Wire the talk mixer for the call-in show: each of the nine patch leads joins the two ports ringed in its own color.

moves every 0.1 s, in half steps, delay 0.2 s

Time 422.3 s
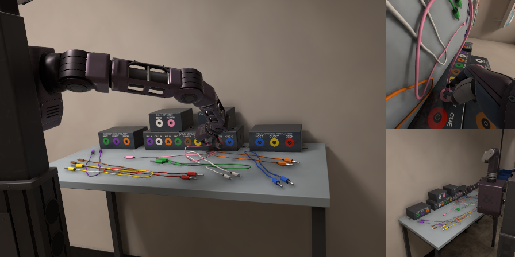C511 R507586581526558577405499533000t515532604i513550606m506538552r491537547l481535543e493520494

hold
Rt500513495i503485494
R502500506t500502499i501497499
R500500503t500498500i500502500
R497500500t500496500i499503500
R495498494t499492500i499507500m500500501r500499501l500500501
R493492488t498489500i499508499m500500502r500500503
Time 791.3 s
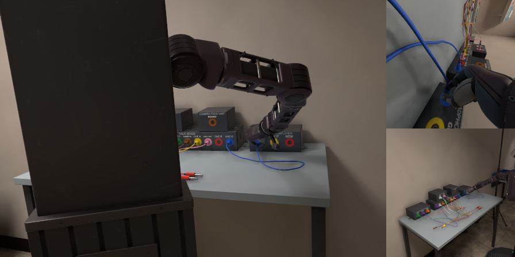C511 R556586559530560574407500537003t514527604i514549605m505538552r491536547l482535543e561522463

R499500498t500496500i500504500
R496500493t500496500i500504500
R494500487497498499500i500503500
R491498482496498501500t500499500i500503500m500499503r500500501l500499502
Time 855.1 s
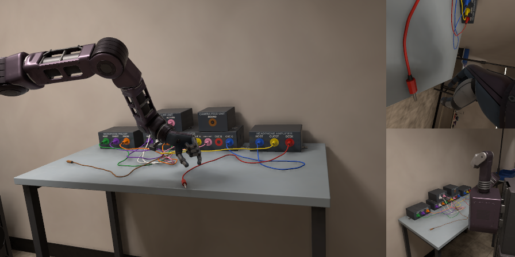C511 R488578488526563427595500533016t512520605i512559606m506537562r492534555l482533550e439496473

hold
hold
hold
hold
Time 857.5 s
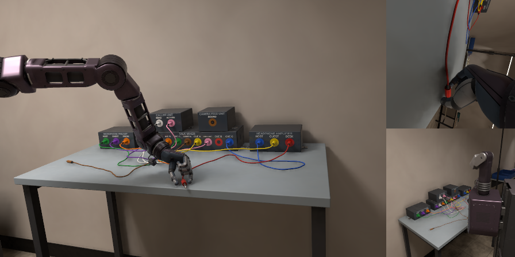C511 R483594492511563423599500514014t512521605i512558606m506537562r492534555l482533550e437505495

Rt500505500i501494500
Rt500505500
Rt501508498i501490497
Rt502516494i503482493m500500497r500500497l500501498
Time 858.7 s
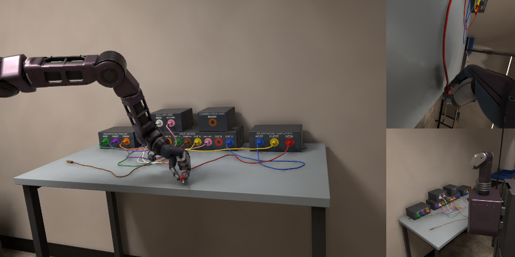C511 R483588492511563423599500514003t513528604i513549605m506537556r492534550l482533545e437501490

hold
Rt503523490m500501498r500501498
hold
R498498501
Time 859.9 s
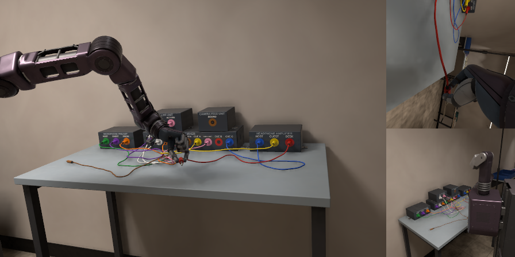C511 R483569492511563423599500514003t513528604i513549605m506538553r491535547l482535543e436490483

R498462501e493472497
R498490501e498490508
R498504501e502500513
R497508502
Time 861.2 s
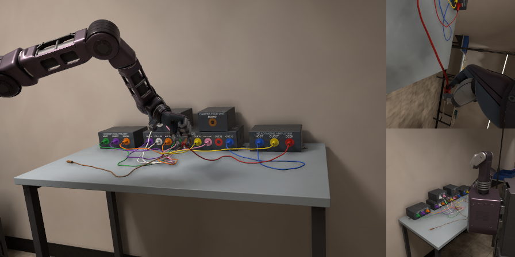C511 R493564489508563423599500511003t513528604i513549605m506538553r491535547l482535543e442483482

B507450471
B507447469
B508445467
B508445468
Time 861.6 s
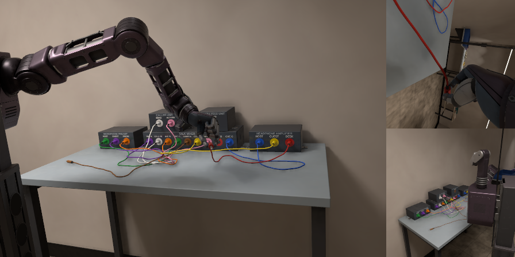C511 R513564481502563422600500503003t513528604i513549605m506538553r491535547l482535543e463483477

B508448470
B507452472
B506458475
B505466479
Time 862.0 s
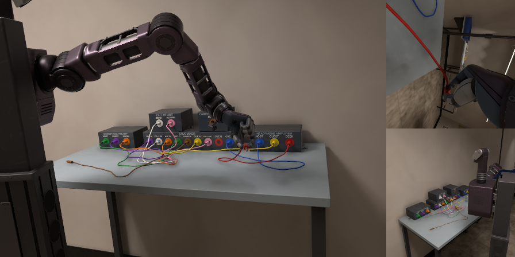C511 R536564470495563422600500494003t513528604i513549605m506538553r491535547l482535543e486483470

B504474484
B503483490
hold
hold
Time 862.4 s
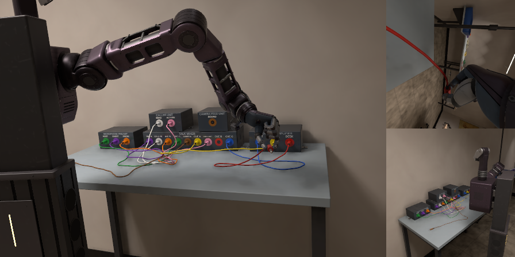C511 R547564463491563423599500489003t513528604i513549605m506538553r491535547l482535543e498483466

hold
hold
R503502500
hold
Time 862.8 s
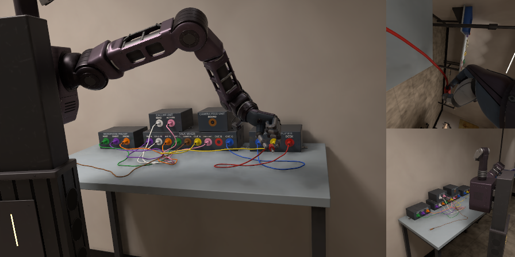C511 R547563463491563423599500489003t513528604i513549605m506538553r491535547l482535543e498483466

hold
hold
hold
hold
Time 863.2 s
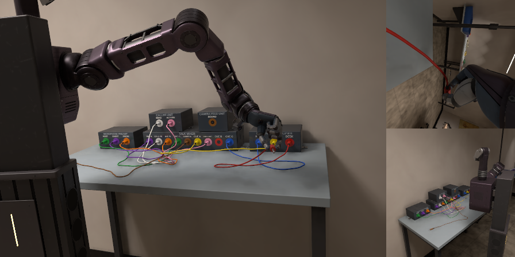C511 R547564463491563423599500489003t513528604i513549605m506538553r491535547l482535543e498483466

hold
R500500506500498500500
R505506515500492500500
R511514529500482500500
R518520546500472500500
R523524561500462500500
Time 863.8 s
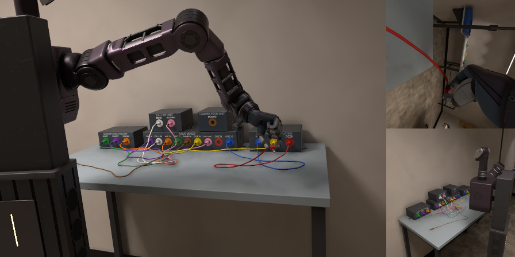C511 R548565465494563423600500492003t513528604i513549605m506538553r491535547l482535543e499484467

R525528577500452500500e511530515
R524530592501442499500e509532511
R521528608501434499500e508532510
R515524624500424500500e506528508
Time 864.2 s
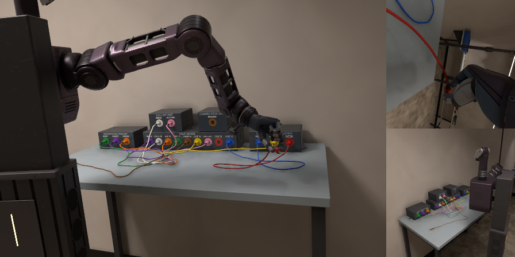C511 R554570478516563424598501521003t513528604i513549605m506538553r491535547l482535543e500489470

R505518640500414500500e504528504
R493512648501406499500e503528497
R479504640501408499500e499526486
R471498622501416501500e498524482
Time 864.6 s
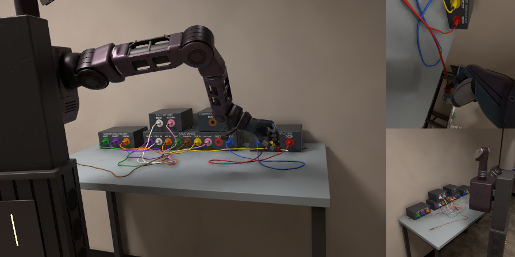C511 R558575504553563444572501569003t513528604i513549605m506538553r491535547l482535543e502495471

R467494602501428501500e498526482
R466490585500436500500e498526479
R464488575500442500500e496528478
R459488569501444501500
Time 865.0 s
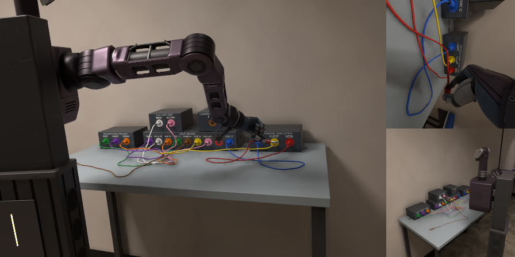C511 R553575530575563481524500597003t513528604i513549605m506538553r491535547l482535543e501500467

R454488569500440503500
R447484571499434501500
R436480571500428500500
R435478563503430500500
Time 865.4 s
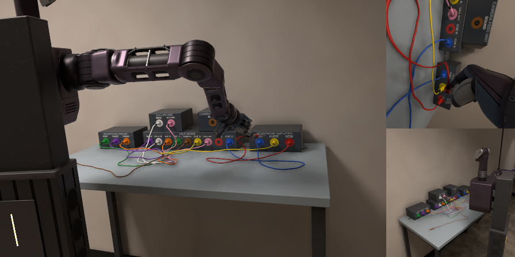C511 R545572545576564513483501598003t513528604i513549605m506538553r491535547l482535543e501502466

R442480550501440501500e502516504
R452484535500452500500
R455484529500458500500
R453486525501458501500
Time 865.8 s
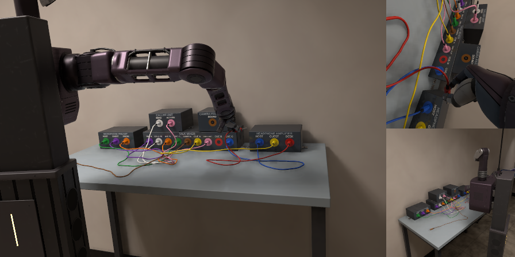C511 R533569558562564545441500581003t513528604i513549605m506538553r491535547l482535543e501505467

R447484525501454501500
R446486521500452500500
R448488515500454500500
R457490509500462500500
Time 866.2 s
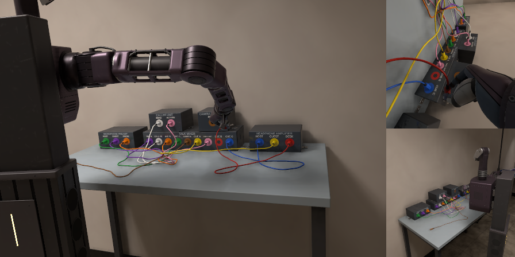C511 R522566564545564563419500558003t513528604i513549605m506538553r491535547l482535543e501505470

R466490507500470500500
R476492505499478501500
R485496502499486501500
hold
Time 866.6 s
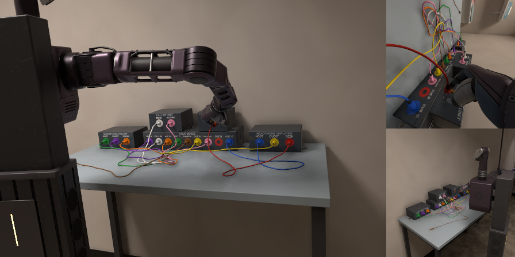C511 R514564566528564572407500536003t513528604i513549605m506538553r491535547l482535543e502505472

hold
hold
hold
hold
hold
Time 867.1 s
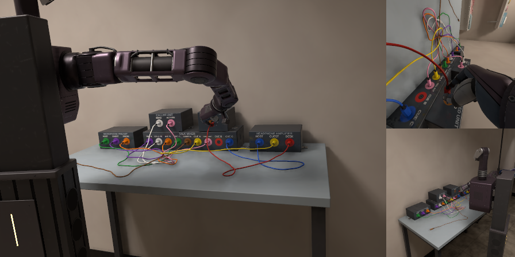C511 R513564566524564573405500532003t513528604i513549605m506538553r491535547l482535543e502505473

R497500497
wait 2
R499498501
hold
R499504501
R497518500
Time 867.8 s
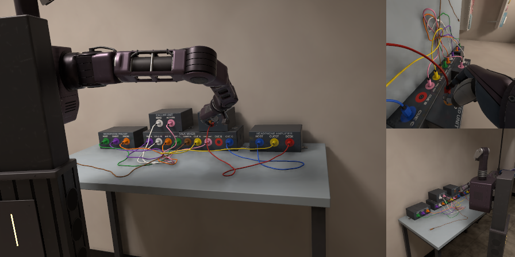C511 R513564566524564573405500532003t513528604i513549605m506538553r491535547l482535543e502505473

R497538500
R497566503
R499582504
R503578508500500497500
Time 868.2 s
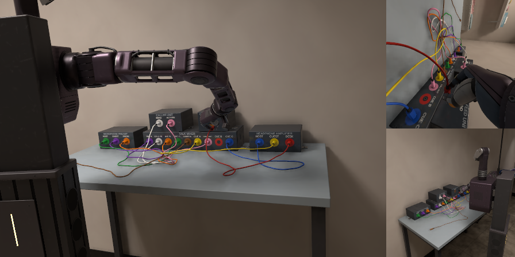C511 R512574566524564573405499532003t513528604i513549605m506538553r491535547l482535543e503506477

R505560510
R502538510
R499520507e498508526
Re498506509
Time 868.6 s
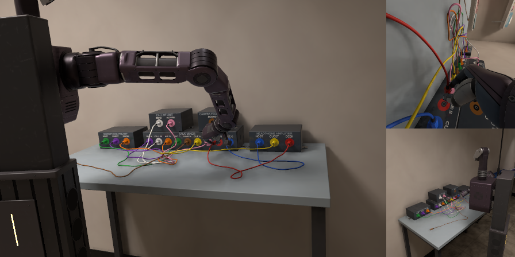C511 R514585567525564573405501532003t513528604i513549605m506538553r491535547l482535543e504507489

hold
hold
hold
hold
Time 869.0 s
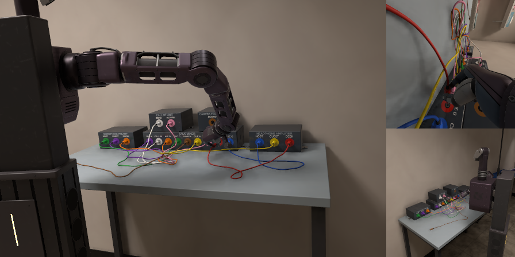C511 R513586568525564573405501532003t513528604i513549605m506538553r491535547l482535543e504508490

R500498503503502500500
R503498506504502498500
R505498510504502498500
R504498514
R502498518
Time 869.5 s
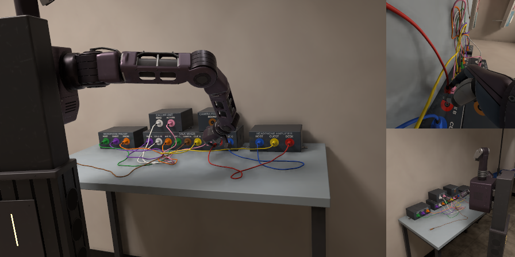C511 R514586569526562574406501533003t513528604i513549605m506538553r491535547l482535543e504508490

R505498521
R505498518
R505498515e496508510
hold
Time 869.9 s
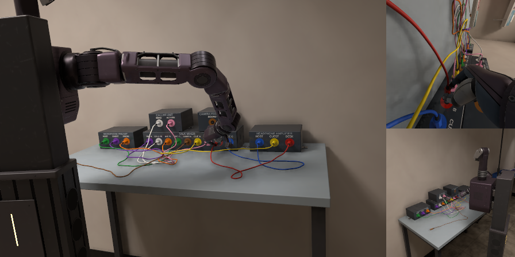C511 R515586572526562574406500533003t513528604i513549605m506538553r491535547l482535543e503509494

hold
hold
hold
R500500503
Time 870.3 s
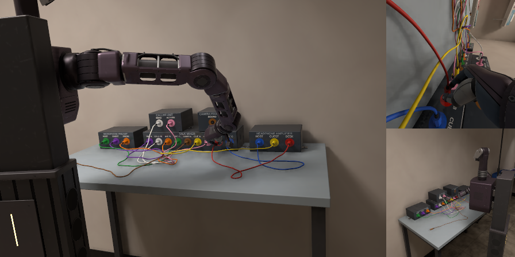C511 R516586573526562574406500533003t513528604i513549605m506538553r491535547l482535543e503510494

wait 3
Rt501517494i503482493r500501500
R499498501t500506498i501494498r500501500
Rt500499500i500501500r500499500
R497498500t501497500i500503500r500499500
R496500496500502500500t500495500i499505500
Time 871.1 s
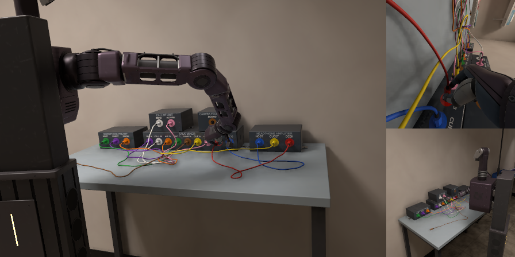C511 R516586574526562574406500533004t512527604i513550605m506538553r491536547l482535543e503510495

R494500489499502501500t500495500i499505500m500498503r500500501l500499501
R491498481499504501500t500497500m500499503r500499505l500498504
R489498479499504501500t500499500m500499506r500499504l500499504
R491498483
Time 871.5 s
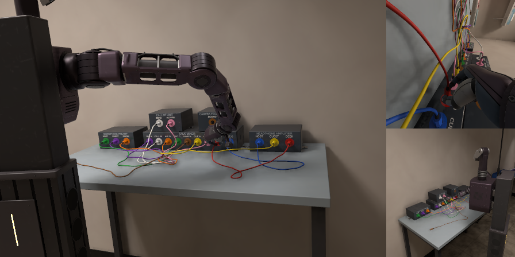C511 R515586572527562574406500534011t513522604i512555606m506537554r491535548l482534544e503509492

Rt500501500r500500502
R497500497i500499500m499500502l500500501
Rr500500502l500500501
Rt500504500i501494500m500500503r500500503l501499503
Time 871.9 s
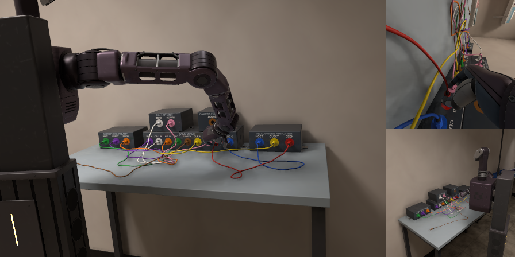C511 R514586569527563573407500536011t513522604i512557606m506536559r491534552l481534547e504509490

Rt500504500i501493500
Rt500504500i501493499
Rt500504500i501495499
Ri500497500
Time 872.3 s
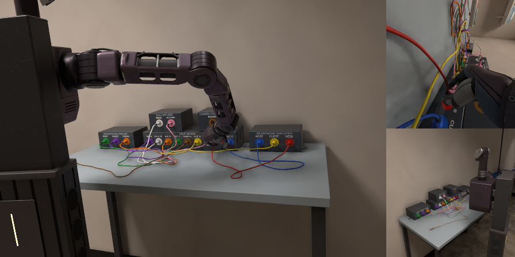C511 R514586569527563573407500536004t513526604i513550606m506536562r492534555l482533550e504509490

Rt500504500
Rt500501500i500499500
Rt501509497i502491496m500500499r500500499l500500499
Rt501511496i502489495m500500497r500500497l501500498
Rt500508497i501492497
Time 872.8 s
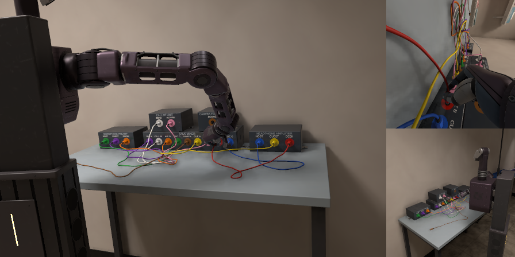C511 R514586569527563573407500536000t513530604i514546605m506536562r492534555l482533550e504509490

R500498503m500500497l501500498
R502498507t500508498m500500497r500500498l501500498
R504498514i501492497r500500498l500500498
R508498521t501510497i502490496m500500497r500500498l500500498
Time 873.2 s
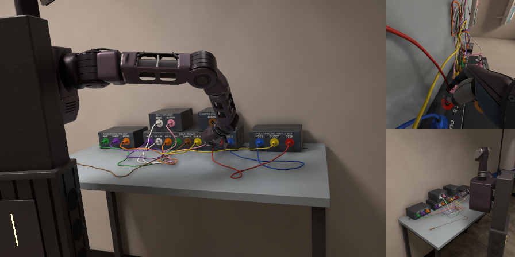C511 R514586569527563573407500535000t513531604i514546605m506536559r492534553l483533548e504509490

R511498526t501512495i502488495r500500498l500500498
R513498531500502500500t501515494i503486494m500500497r500500498
R513498533t501516494i503483493r500500498l500501498
R513500531t501517493i501482491m500501498r500501498
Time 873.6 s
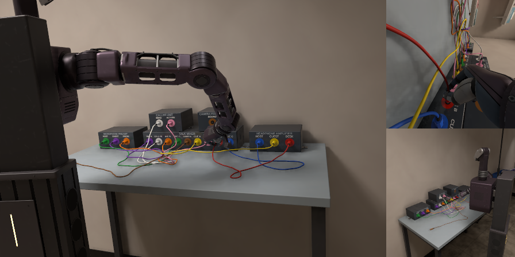C511 R515586571527563573406500535000t514532604i515546605m506536555r492534550l482533545e503510493

R508498526
Rl500501499
R510490525t499510495i502487494
R507490519t498501499i500498499m500499504r500500503l500500502
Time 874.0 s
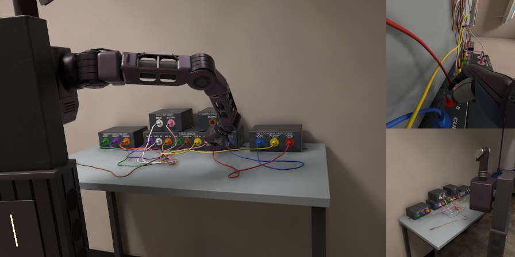C511 R516587573527564572406500535000t516536602i515543603m506537553r492534548l482534544e503511496

R504490514t497489501i498510501m500501505l500499503
R500488508t497486502i498515502m500499506r500499506l500499506
R497490503i497517502m499500505
R492488500i497517502m499499504r500500504
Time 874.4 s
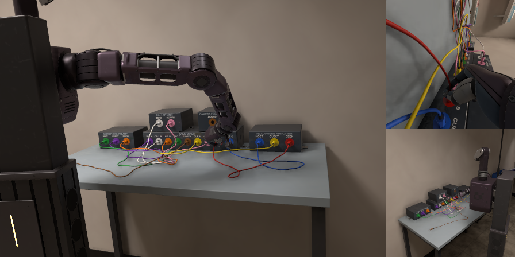C511 R516587573527564572406500535000t514531603i515544603m506537557r492534551l482534546e503510495

R492492500i496515502m500500502
Ri499503500m500500501
Ri500497500m500500501
Ri501495500
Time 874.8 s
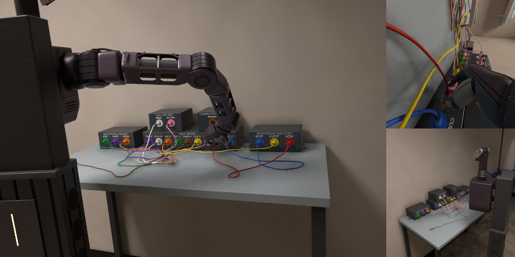C511 R515586573528563573407500536016t513521604i512563605m505536562r492534555l482533550e503509493

hold
hold
hold
R495490493t500501500i500498500
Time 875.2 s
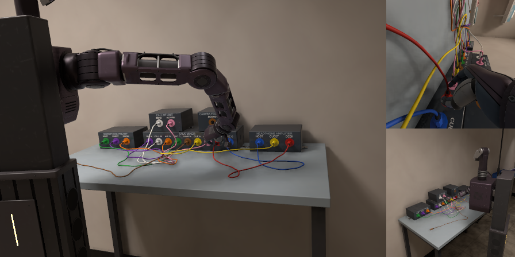C511 R516586573528563573407500536014t513521604i513559605m505536562r492534555l482533550e503509493

R492480485t500506499i501494499m500500499r500500499
R483460480500496500500t500501500i500499500m500501500r499500500
R472440480500492500500t500499500
R461420492500486500500m500500501
